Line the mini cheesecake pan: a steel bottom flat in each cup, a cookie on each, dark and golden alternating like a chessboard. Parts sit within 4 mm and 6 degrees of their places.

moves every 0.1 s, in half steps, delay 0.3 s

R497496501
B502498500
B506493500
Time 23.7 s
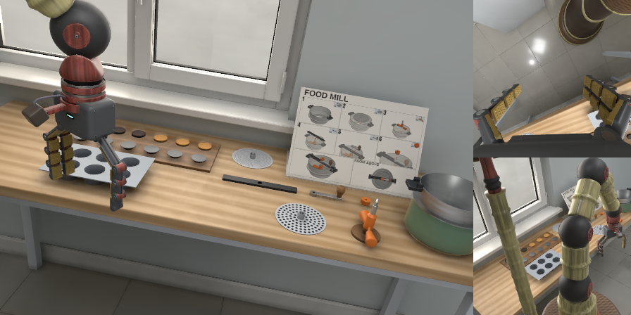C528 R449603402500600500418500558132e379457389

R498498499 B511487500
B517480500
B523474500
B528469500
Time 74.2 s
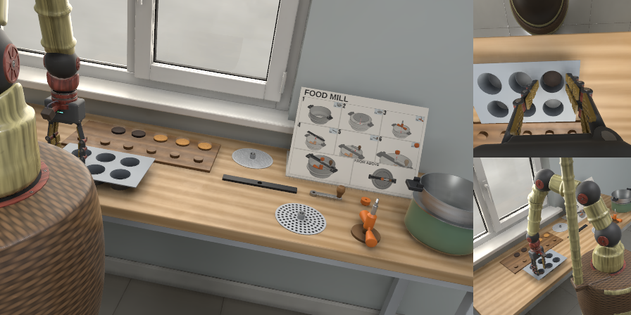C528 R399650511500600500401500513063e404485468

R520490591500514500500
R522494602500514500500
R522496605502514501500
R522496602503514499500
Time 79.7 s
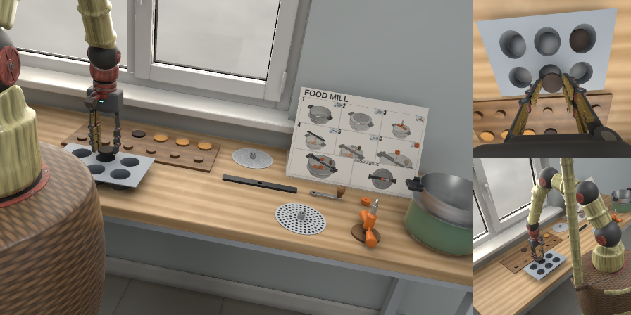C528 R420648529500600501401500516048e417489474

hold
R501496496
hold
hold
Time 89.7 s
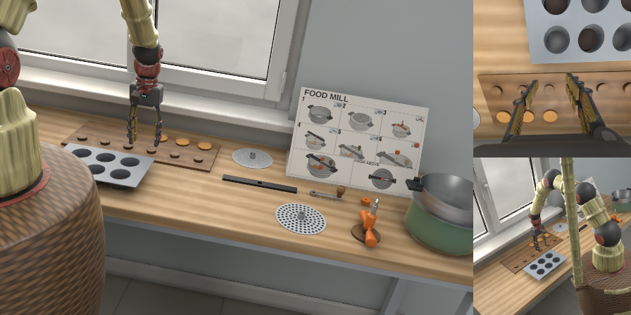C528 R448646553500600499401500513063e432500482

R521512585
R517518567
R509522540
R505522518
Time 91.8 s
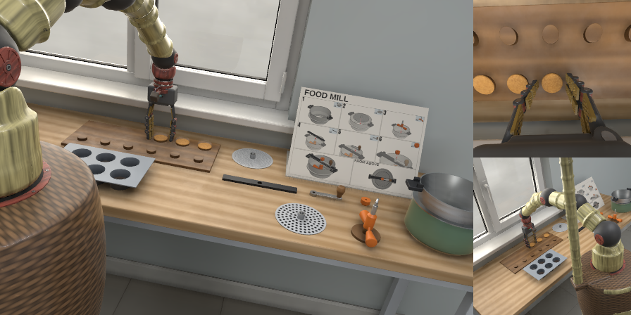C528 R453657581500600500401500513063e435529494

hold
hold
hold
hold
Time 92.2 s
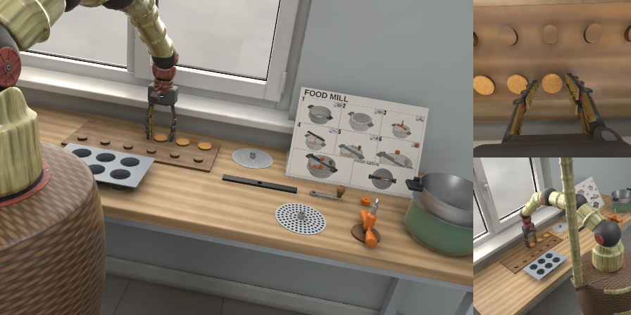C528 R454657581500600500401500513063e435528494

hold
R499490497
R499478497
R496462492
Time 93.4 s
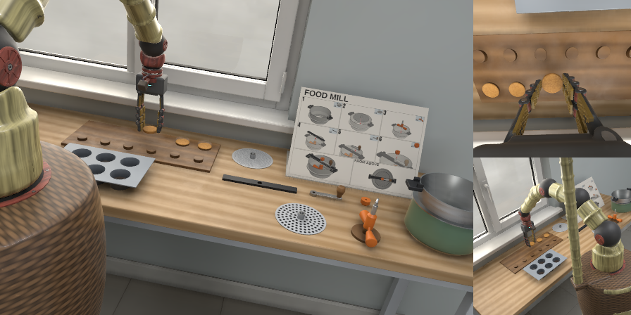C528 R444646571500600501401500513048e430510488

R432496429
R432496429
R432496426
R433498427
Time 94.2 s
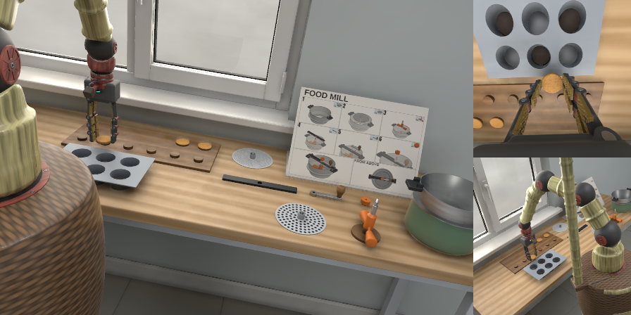C528 R411645539501600501401501513048e411490475

R482516480
R494514488
R497506493
R499498497
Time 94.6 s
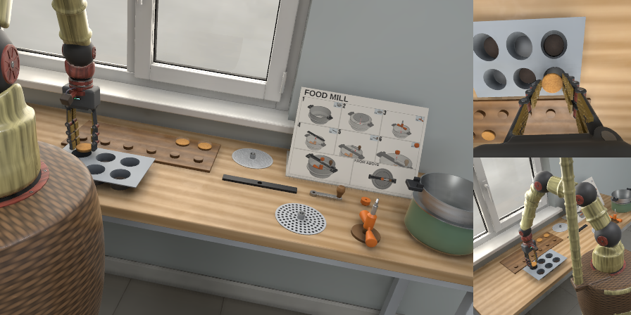C528 R402649530501600500401500513048e406491474

hold
hold
R499498497500500500515
hold
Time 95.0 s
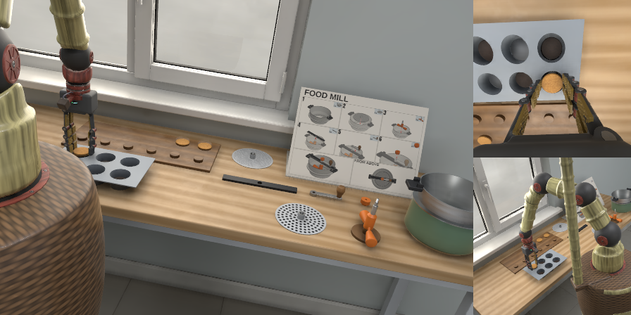C528 R402651529500600500401500513048e406491474

R502496497
hold
hold
R499496497
hold
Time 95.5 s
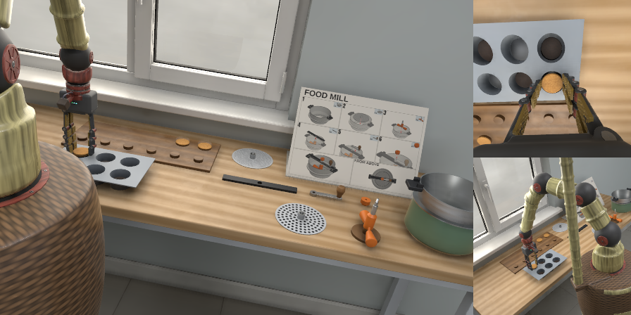C528 R402651529500600500401500513048e406492475

hold
R503492499
R509484504
R524478511
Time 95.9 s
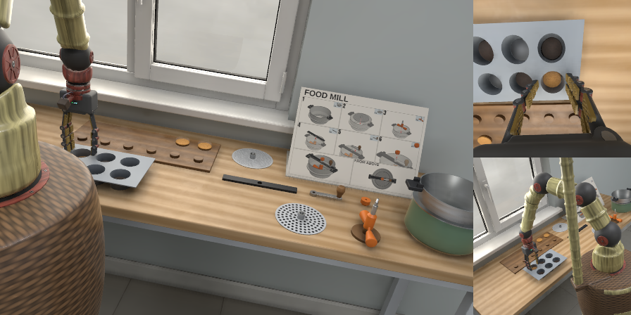C528 R402651529500600500401500513063e406491475

R542478524
R560482539
R575488549
R584494555
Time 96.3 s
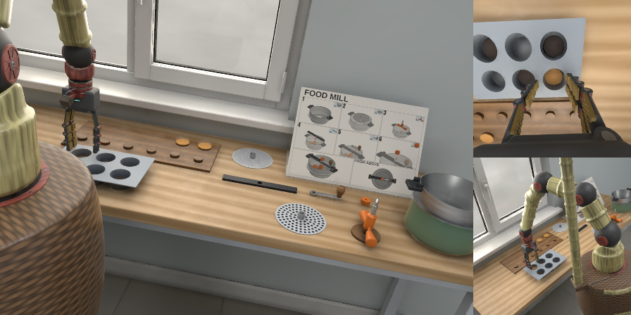C528 R405648531500600500401500513063e409490474

R587496557
R587496557
R586496555
R585496553
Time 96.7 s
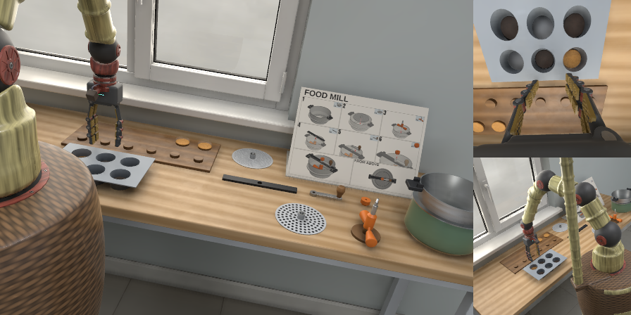C528 R420646541500600499401500513063e417493478

R585496556
R585496556
R585496556
R587498557
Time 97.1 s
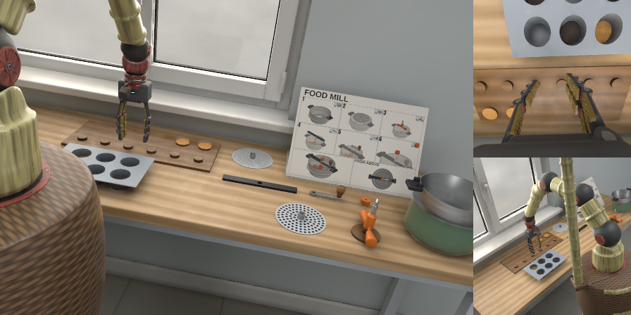C528 R441646556500600499401500513063e430503484

R585500556
R577506551
R567514541
R547522527
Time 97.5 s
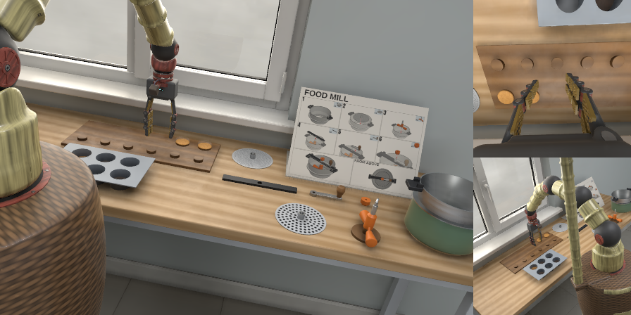C528 R460647569500600499401500513063e440514488

R526522515
R508516506503500499500
R503506499
R501500496
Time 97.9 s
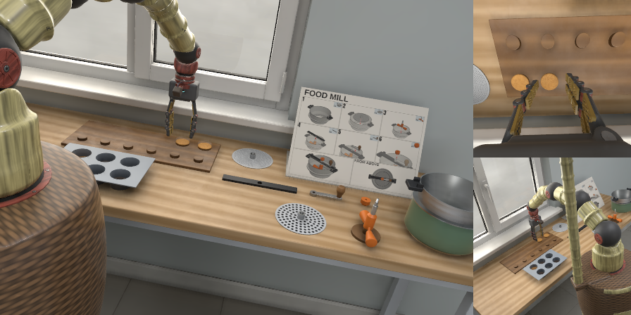C528 R473651577500600499401500513063e445526492

R501498496
hold
hold
R501508496
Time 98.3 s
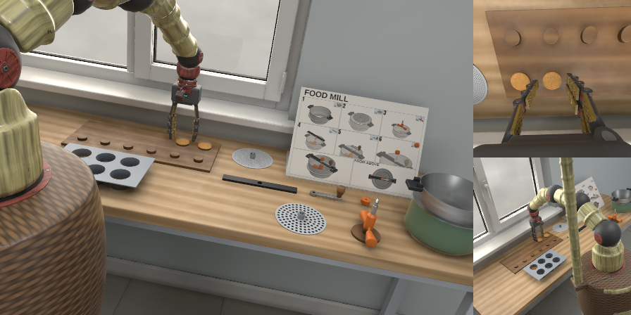C528 R473653578500600500401500513063e446528492

R501520496
R501518496
R501508498
R501498498
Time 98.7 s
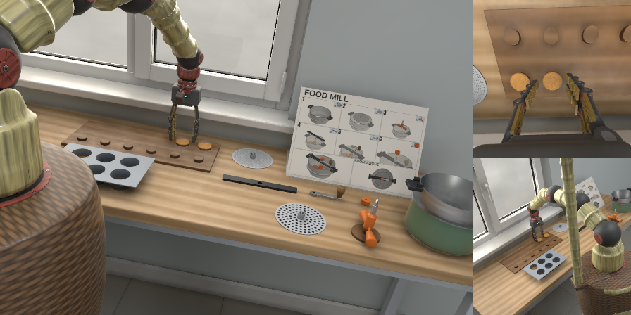C528 R474656578500600500401500513063e446530492

hold
hold
hold
R501496496500500500483
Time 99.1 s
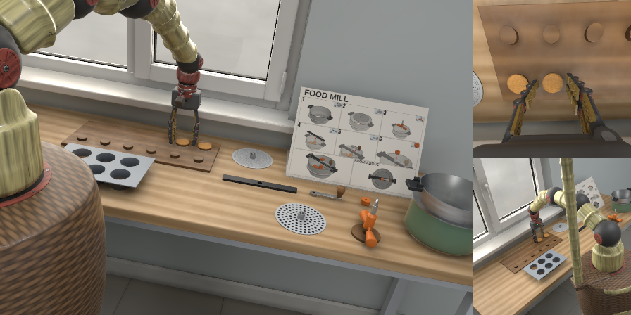C528 R474657578500600500401500513063e446531492

hold
hold
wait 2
R499496497
hold
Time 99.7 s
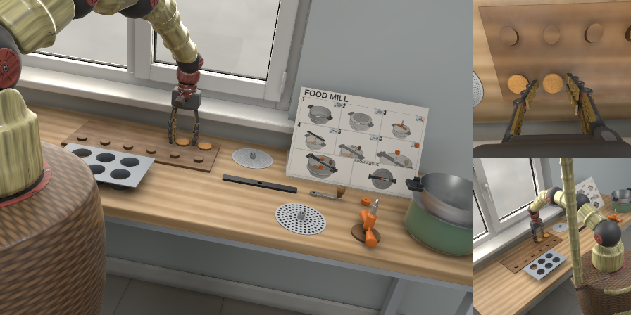C528 R474657578500600500401500513059e446531492

hold
R499494497
R501484496
R499470494
R491454484
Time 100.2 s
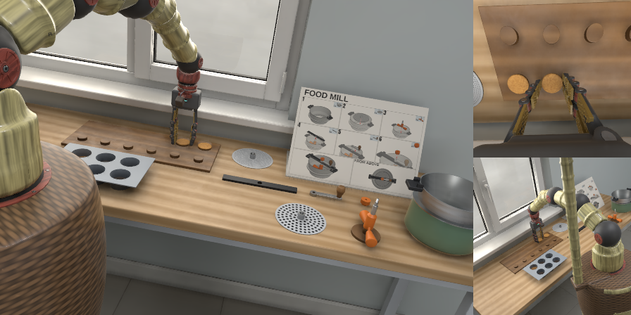C528 R474657578500600500401500513048e446531492

R479446471
R462450450
R445466428
R436482417
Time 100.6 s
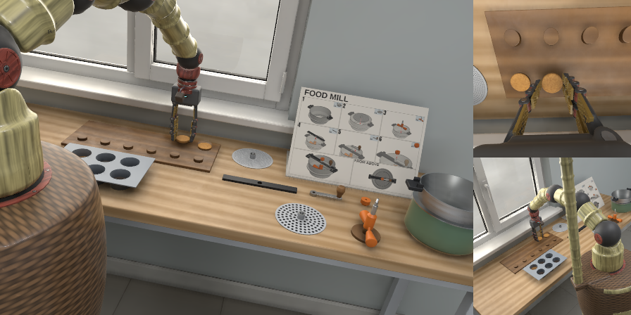C528 R473652577500600500401500513048e446526491

R435492414
R437496415
R436496417
R436496417
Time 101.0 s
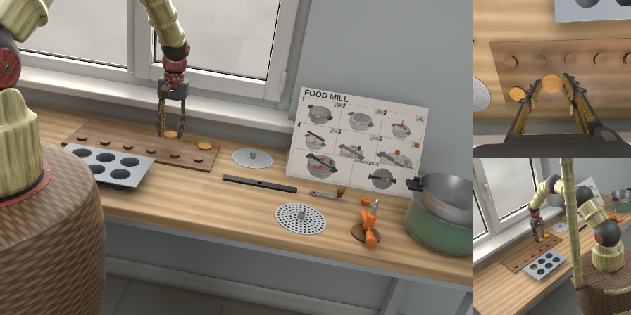C528 R460645561500600501401500513048e438504483

R435496414
R437496415
R437496415
R437496415
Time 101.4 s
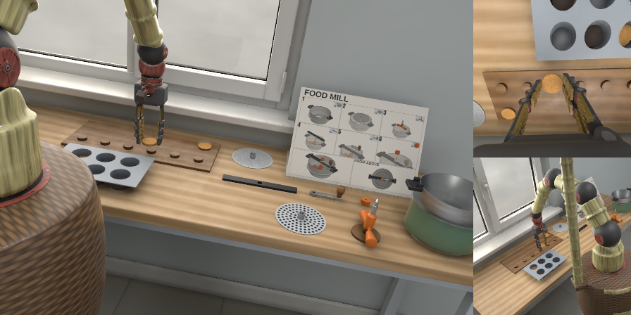C528 R446645543500600501401500513048e431493476

R436498417
R439500419
R445502425
R453508438
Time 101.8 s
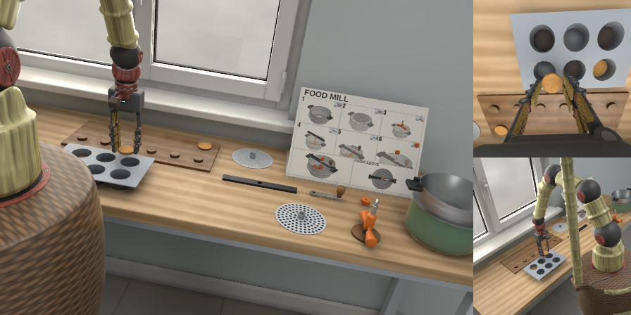C528 R434645528500600501401500513048e425487471

R464514451
R478518468
R489516480
R496510492
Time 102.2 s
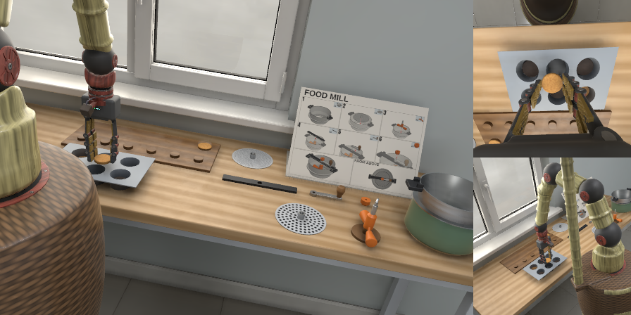C528 R421647512500600501401500513048e418483466

R499504497
hold
hold
hold
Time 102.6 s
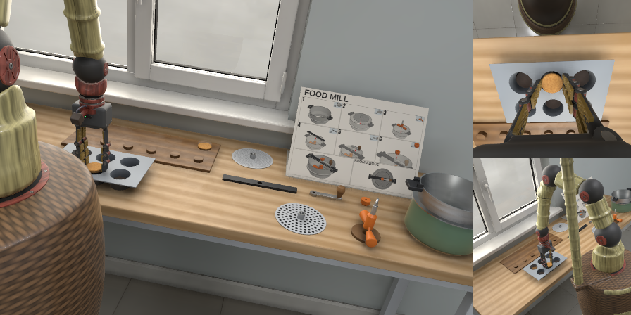C528 R418651508500600500401500513048e416485467

R499496497500500500515
hold
hold
hold
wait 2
